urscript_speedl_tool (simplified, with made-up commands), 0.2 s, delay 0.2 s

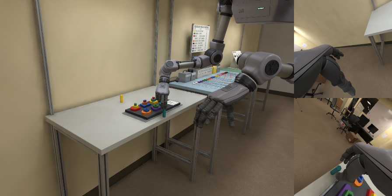R 115 415 1149, -1 100 -7, -18 -7 -98, 38, tips 15 20 125, 23 73 126, 5 73 125, -11 40 66, -27 37 59. L 220 266 587, -11 99 -7, 99 11 13, 96, tips 15 12 123, 26 -105 124, 5 -106 125, -16 -106 122, -40 -102 103. Base. Camera 1340, 1 31 95, 100 -2 0

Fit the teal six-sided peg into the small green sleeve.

right: speedl(in_tool([0.001, -0.001, 0.016, 0.00, 0.00, 0.00]), a=5)
right: rq_move(154)
right: set_thumb([0.000, 0.000, 0.000])
right: set_index([0.000, 0.000, 0.000])
right: set_middle([0.000, 0.000, 0.000])
right: set_ring([0.000, 0.000, 0.000])
right: set_little([0.000, 0.000, 0.000])
left: speedl(in_tool([0.000, 0.000, 0.000, 0.00, 0.00, 0.00]), a=5)
left: rq_move(0)
left: set_thumb([0.000, 0.000, 0.000])
left: set_index([0.000, 0.000, 0.000])
left: set_middle([0.000, 0.000, 0.000])
left: set_ring([0.000, 0.000, 0.000])
left: set_little([0.000, 0.000, 0.000])
set_base([0.000, 0.000, 0.00])
